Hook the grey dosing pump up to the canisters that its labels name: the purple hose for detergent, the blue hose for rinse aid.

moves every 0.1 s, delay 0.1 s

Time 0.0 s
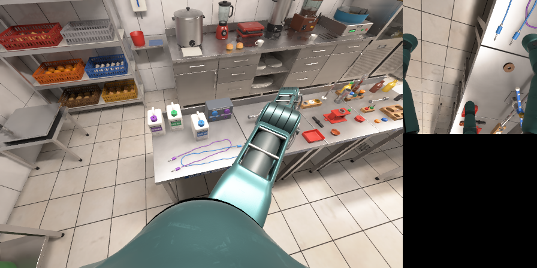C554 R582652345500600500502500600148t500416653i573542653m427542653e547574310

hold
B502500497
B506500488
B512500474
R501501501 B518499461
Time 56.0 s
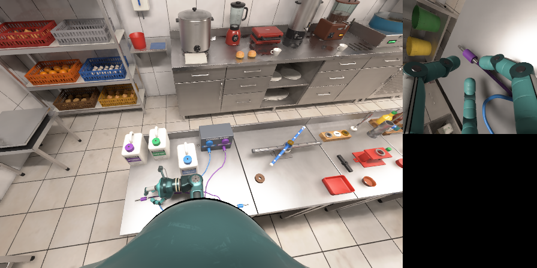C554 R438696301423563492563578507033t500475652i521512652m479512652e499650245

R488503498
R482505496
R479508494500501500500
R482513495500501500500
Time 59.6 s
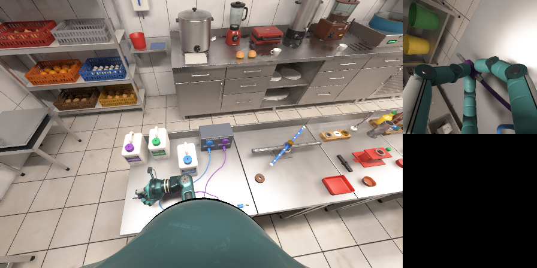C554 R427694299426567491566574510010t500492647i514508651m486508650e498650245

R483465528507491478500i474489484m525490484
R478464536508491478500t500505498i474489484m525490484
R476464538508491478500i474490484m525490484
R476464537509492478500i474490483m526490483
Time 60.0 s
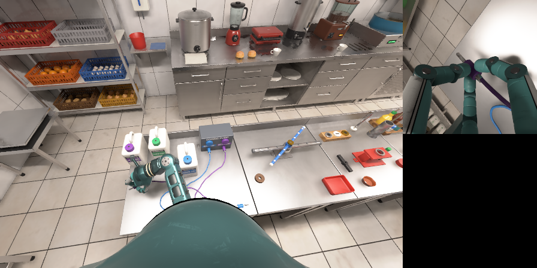C554 R421680310451587491583549526010t500492647i514508651m486508650e491648260

R477464536510493479500i474490483m526490483
R477463535510493479500i474490483m526490483
R478462534510493478500i474490483m526490483
R479462534512494478500t500504497i474490483m526490483
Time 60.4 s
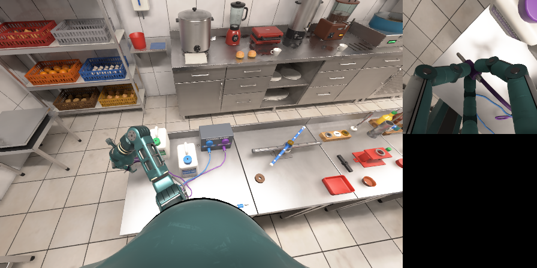C554 R412665326482598500590516541010t500492647i514508651m486508650e472634281

R482465535514494478500i474490483m526490483
R485469534515492478500i474490483m526490483
R491477531515490479500t500504498i473490483m526490483
R497488527515489480500i473490482m526490483
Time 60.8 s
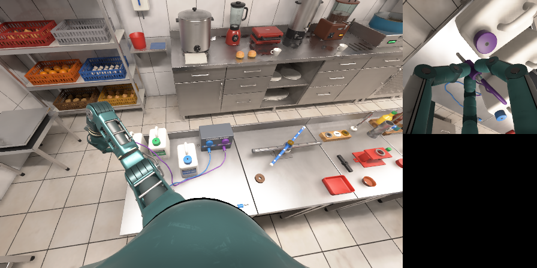C554 R405649343518596522582473550011t500492647i514508651m486508650e449608294

R500498519514489482500i473490483m526490483
R500504511512490484500i473490483m527490483
R499506504509493489500i473490483m527490483
R499505500506496493500t500503499i473490483m527490483
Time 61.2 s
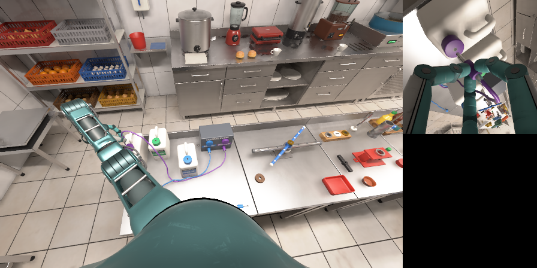C554 R405648351537583543563444554011t500492647i514508651m486508650e442602291

R500503499i473490482m527491483
Ri473490482m527491483
Ri473490482m527491483
Ri473490482m527491483
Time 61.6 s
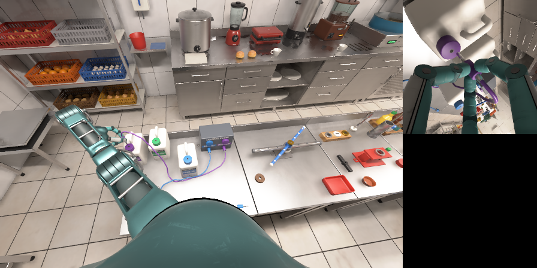C554 R405649351539579547560440553011t500492647i514508651m486508650e442603290

Ri473490482m527491483
Ri473490482m527491483
Ri472490482m527491483
Ri472490482m527491483
R501501499i472490482m527491483
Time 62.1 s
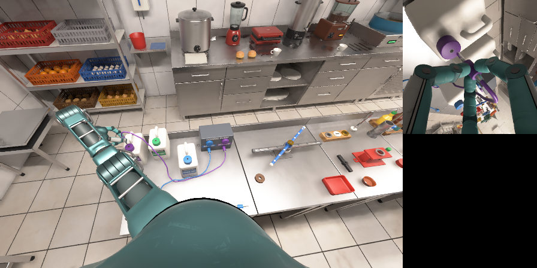C554 R405649351539579547560440553011t500492647i514508651m486508650e442603290

R501502498i472490482m527491483
R501503498499501499500t500502499i472490482m527491483
R501503498i472490482m527491483
R501504498i472490482m527491483
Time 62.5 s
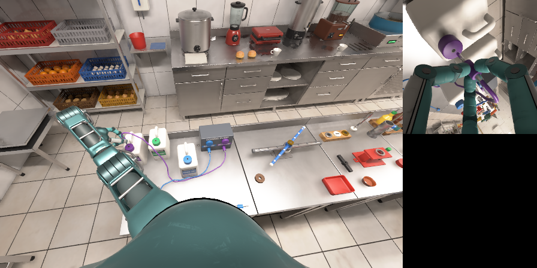C554 R405650350540580546560440553011t500492647i514508651m486508650e442603290

R501505498i472491481m527491483
R500505499i472491481m527491483
R500505500i472491482m527491483
R500505500i473491482m527492483
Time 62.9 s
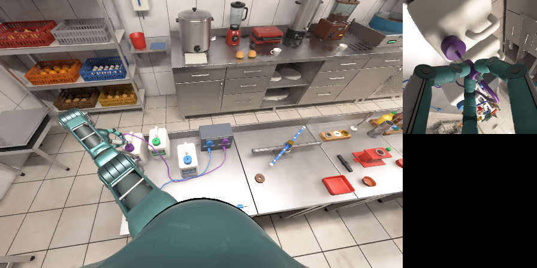C554 R405652350540580546560440553011t500492647i514508650m486508650e442604290

R500505500i473491482m527492483
R500504500i472491482m527492483
R500504500i472491482m527492483
R500505500i472491482m527492483
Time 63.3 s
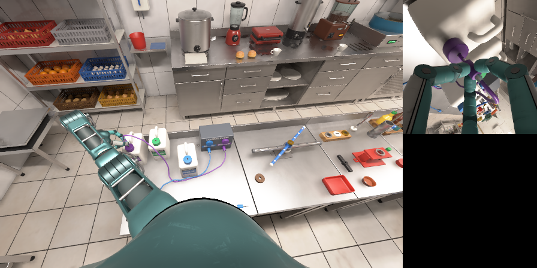C554 R405655350540580546560440553011t500492647i514508650m486508650e442604290

R500505500i472491482m527492483
R500505500t500501500i472492482m527492483
R500506500i472491482m527492483
R500507500i472492482m527492483
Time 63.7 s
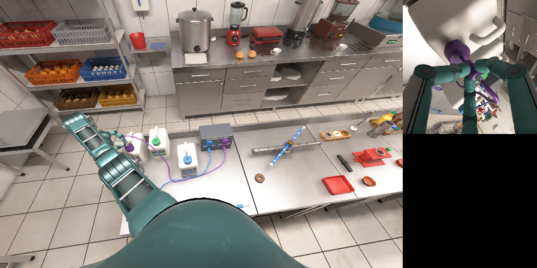C554 R405656350540579546560440553011t500492648i514508650m486508650e442604290

R500507500499500500500i472492482m527492483
R500507500i473492483m527492483
Ri473492483m527492483
R499501501500500500500i473492483m527492483
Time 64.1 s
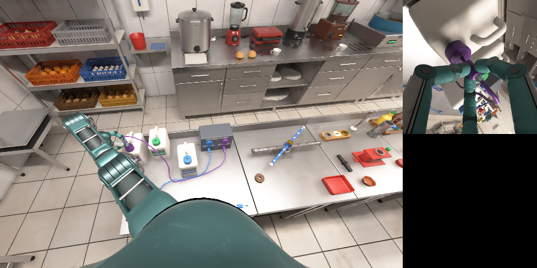C554 R405657350540580546560440553011t500492648i514508650m486508650e442604290

R500499501i473492483m527492483
Ri473492483m527492483
R500499500i473492483m527492483
Ri473492483m527492483
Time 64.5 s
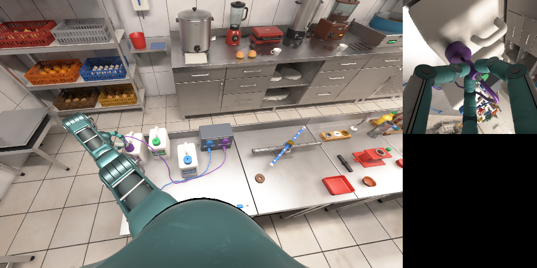C554 R405657350540579546560440553011t500491648i514508650m486508650e443605289

Ri473493483m527493483
Rt500501500i474491484m525491484
R500499500499500500500i487496494m513496494
Rt500499500i500500501m501500500
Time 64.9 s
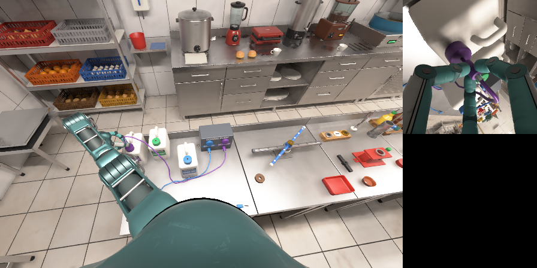C554 R405657350540580546560440553011t500491648i514508650m486508650e443605289

Ri501500500m499500500
Rt500498500i501500499m499500499
Rt500498500
Ri500500499m500500499
R501496500
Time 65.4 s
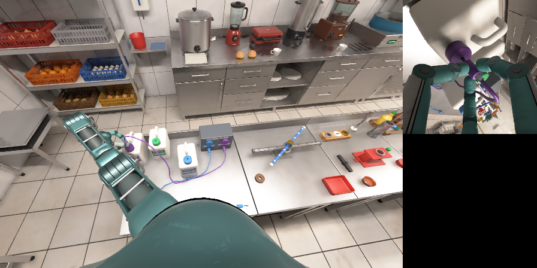C554 R405657350540580545560440553016t500489648i516509651m483510651e443604290

R501491500
R501488500
R500489500
R500493500t500494502i501500501m500500501
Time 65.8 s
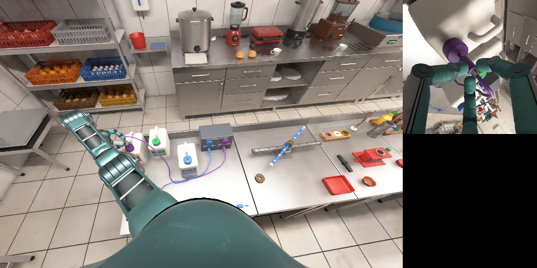C554 R405653350540580545560440553016t500489648i516509650m483510650e442604290

Rt500492503i502501501m499501501
Rt500492504i502501502m498501502
Rt500498503i500500502m500500502
Rt500506502i494497501m505497501
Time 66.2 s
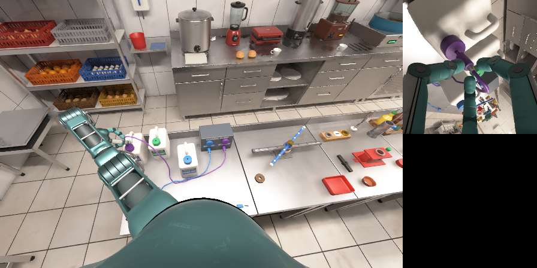C554 R405652350540580545560440553023t500481651i518510652m483510651e442604290

Rt500503500i497498500m503498500
Rt500505498i493496497m507496497
Rt500503500i497498500m503499500
Rt500504500i496498500m503498500
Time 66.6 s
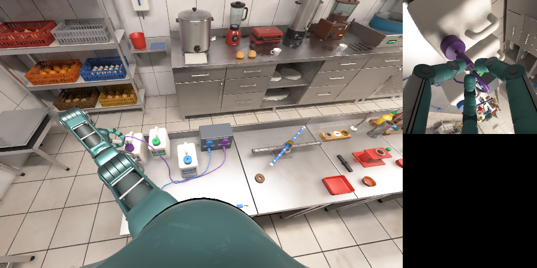C554 R405652350540580545560440553015t500485652i514508652m486508652e442604290

Rm502499501
Ri498499499m502499499
Rt500505498i494496497m507496497
hold
R500501500i494496497m507496497
R500505500t500504498i493496496m507496496
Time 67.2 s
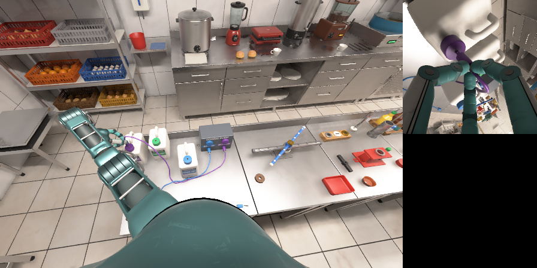C554 R405652350540580545560440553005t500491651i510506652m489506652e442604290

R500509500t500504498i492495495m509495495
R500512500t500504498i491495495m510494495
R501514500t500501500i494497497m506496497
R501516501t500499501
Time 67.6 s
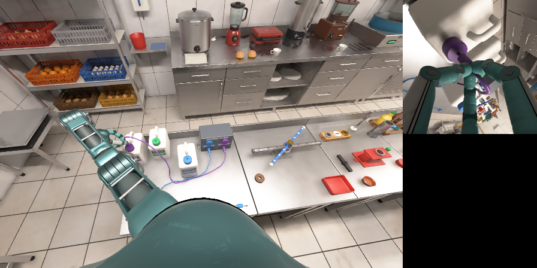C553 R405653350540580546560440553002t500495649i509505651m490506652e442604291

R501518501
R502519501
R502520501
R501520501
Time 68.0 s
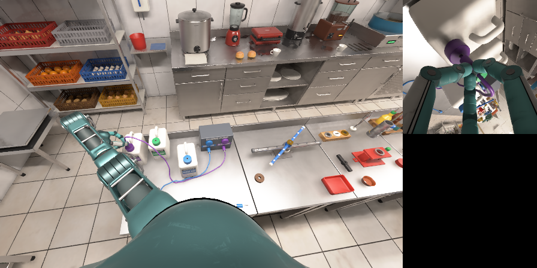C553 R404655351540579547560439552006t500494650i512507652m488507652e441604291

hold
R501508503
R502500502
R502497502
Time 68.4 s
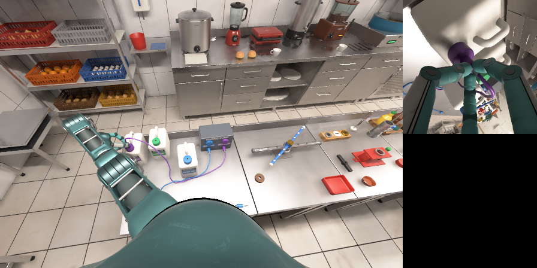C553 R404658350540579546560440552006t500494650i512507652m488507652e442604290

R502496502t500501499
R502496501
R501497501t500502499
hold
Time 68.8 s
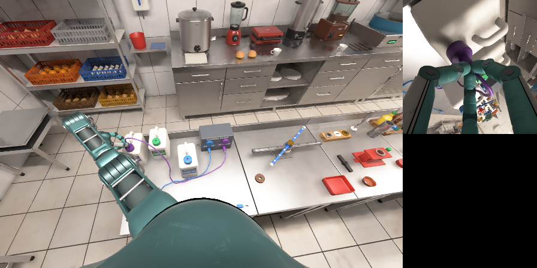C554 R405656349540580545560440553005t500492651i510506652m489506652e443604289

hold
hold
Rt500498500i498499498m503498498
Rt500491501i505503500m496502499
Rt500488501i508505500m493504500
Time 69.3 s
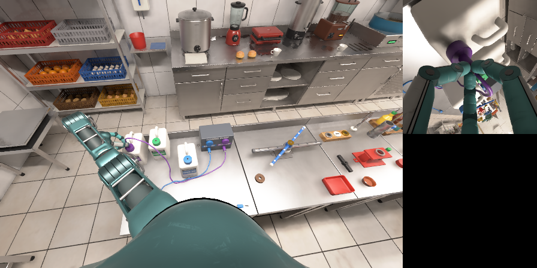C554 R405656349540580545560440553006t500491651i510506652m489506652e443604290

Rt500490502i509505501m492505501
hold
Ri502501501
Rt500499500m499500500
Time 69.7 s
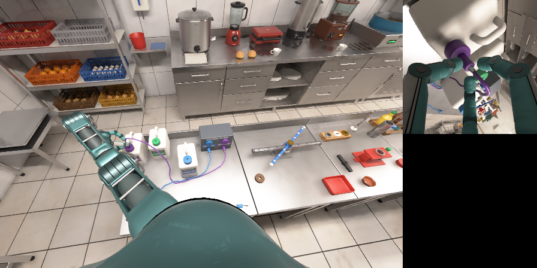C554 R405656350540580545560440553026t500479653i519511652m481511653e442604290

R499499498
R495495495
R491492491502498500500
R490490490507492498500
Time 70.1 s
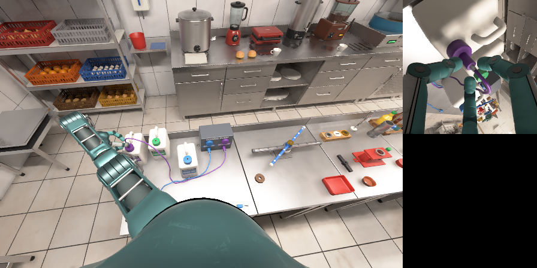C554 R403654348540580545560440553026t500479653i518510653m481511653e442604289

R492491489513486495500t500497500i503502500m498501500
R496493488517482492500
R502495487519479491500m498501500
R509496486519478490500
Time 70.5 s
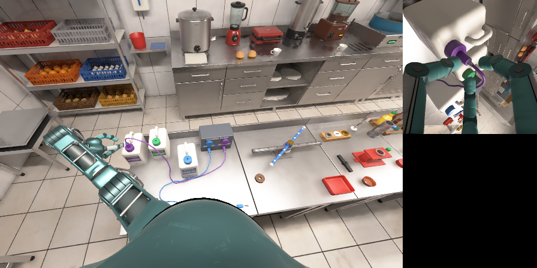C554 R401650344531562572539423550031t500476653i521512653m480512653e444618276

R515497485518478488500
R521497484517478487500
R527497484516478485500
R535495486514479483500
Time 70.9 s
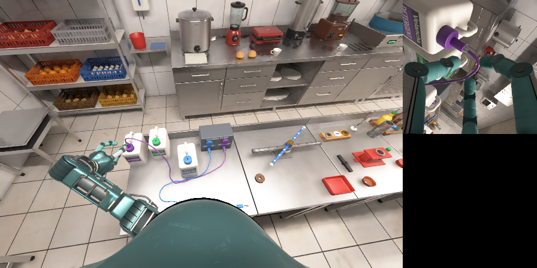C554 R409648337511537592507407536032t500476653i521512653m479512653e458636262

R542494488512480481500
R548494491510481479500
R553493494509482477500
R556493497506484475500
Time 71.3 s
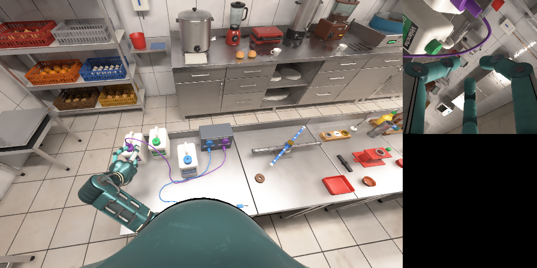C554 R426645333494523597475406521032t500476653i521512653m479512653e473645254

R557494500503487473500
R556496502500490471500
R555498505498492470500
R553501507495494470500
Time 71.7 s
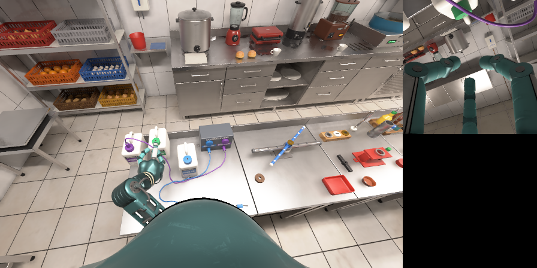C554 R454643334484527595432428509032t500476653i521512653m479512653e494650245

R550503509493497471500
R548504510491499471500
R546505510489501471500
R544506509487502472500
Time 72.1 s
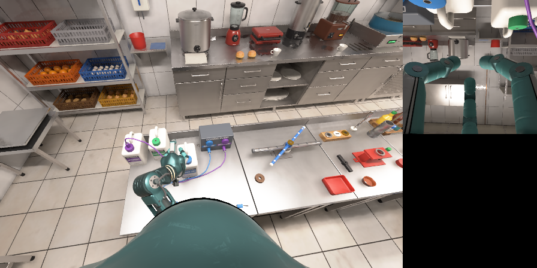C554 R476645337496544590407465513032t500476653i521512653m479512653e496650245

R543507508485503473500
R543507506484504474500
R542506504482505475500
R541506501481507477500
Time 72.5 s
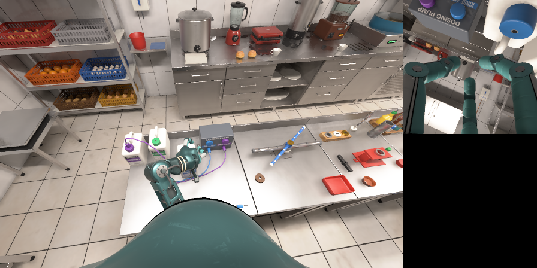C554 R495649339521561576403507521032t500476653i521512653m479512653e494650250

R540506497480508478500
R538507493478508480500
R536509491477508481500
R535512488477509482500
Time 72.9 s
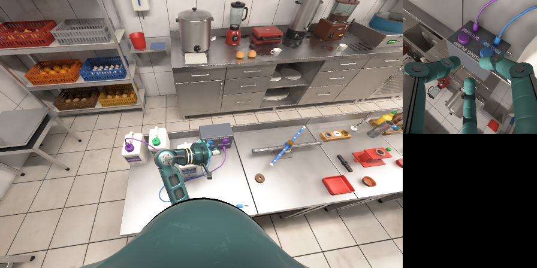C554 R513652335549571550413544524032t500476653i521512653m479512653e493648256

R534514487476510483500
R533515486476510484500
R530516488476509485500
R526514491479508486500
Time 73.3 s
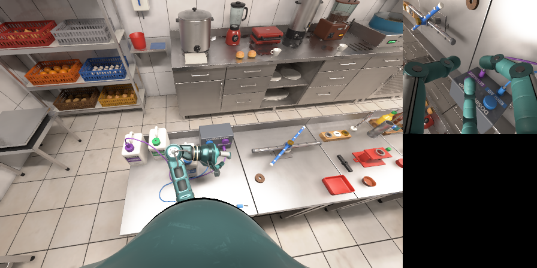C554 R528659329571568515430570514032t500476653i521512653m479512653e493648261

R521511493482507488500
R513507496488504491500
R507504498493502495500
R503501499497501498500
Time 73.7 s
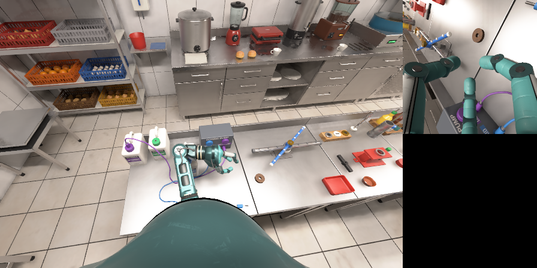C554 R535662326581559497441581503032t500476653i521512653m479512653e494647264

R501500500
hold
hold
B499500500
B490500500
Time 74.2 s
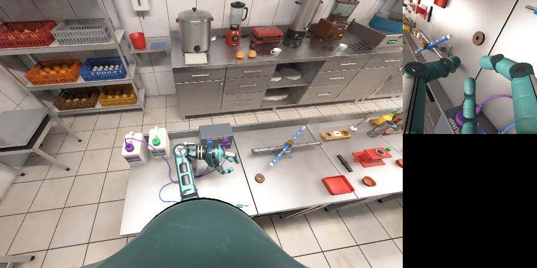C554 R535662326581559496442581503032t500476653i521512653m479512653e494647265

B475500500
B460500500
B450500500
B446500500
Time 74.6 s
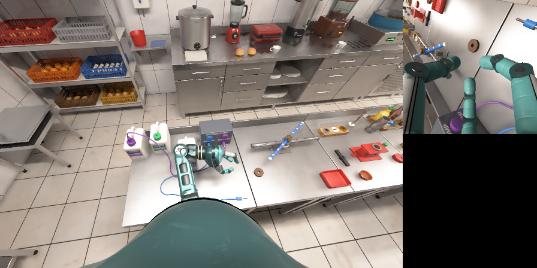C554 R535662326581559496442581503032t500476653i521512653m479512653e494646264

B448500500
B457500500
B471500500
B487500500
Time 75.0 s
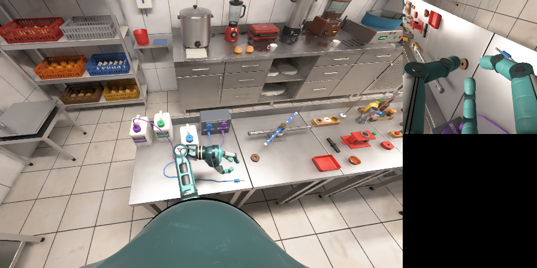C553 R535661327581559497442581503032t500476653i521512653m479512653e494647266

hold
hold
hold
hold
